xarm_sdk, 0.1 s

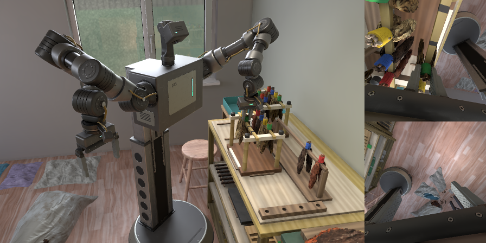R 269 -600 404, 0 0 -100, 0 -100 0, 110. L 372 219 254, -18 18 -97, -71 -71 0, 21. Camera 940 -1033 931, -55 70 -46, 79 61 -3
right.set_servo_cartesian([269.3, -599.7, 404.0, -180.0, 0.0, 0.0])
right.set_gripper_position(850)
left.set_servo_cartesian([371.6, 218.6, 254.4, 180.0, 15.0, -45.0])
left.set_gripper_position(160)

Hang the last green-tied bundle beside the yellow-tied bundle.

right.set_servo_cartesian([269.8, -599.6, 404.0, -180.0, 0.0, 0.0])
left.set_servo_cartesian([371.9, 218.6, 254.1, 179.8, 14.9, -45.0])
left.set_gripper_position(338)
